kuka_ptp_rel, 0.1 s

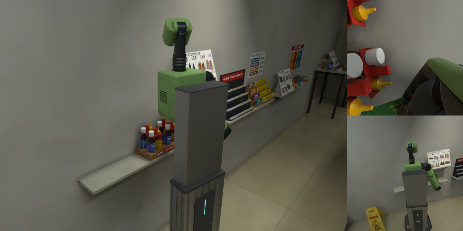R joints -13 25 140 -69 -23, 438 -274 227, 41 -54 -73, 86 49 13, 0, tips 16 41 124, 17 53 124, 6 45 63, -10 42 56. Torso joints 822. Base. Camera -849 740 844, 73 -58 -36, -62 -79 2

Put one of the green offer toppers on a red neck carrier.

PTP_REL {A1 3.94, A2 -2.51, A3 0.03, A4 -5.27, A5 -0.78}
